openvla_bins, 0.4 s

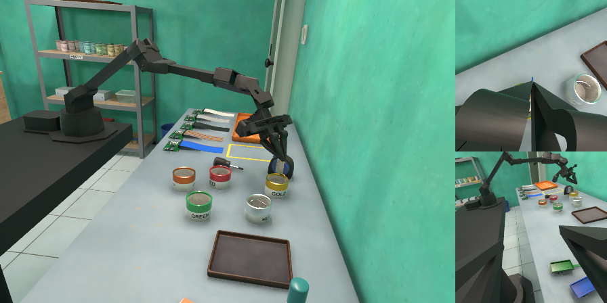R -315 87 211, 22 -9 97, 98 7 -21, 66. L 139 15 731, 36 92 -14, -78 21 -59, 1. Camera 407, 7 -91 -40

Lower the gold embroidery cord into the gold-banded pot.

128 128 128 128 128 128 255 127 135 132 130 127 130 1
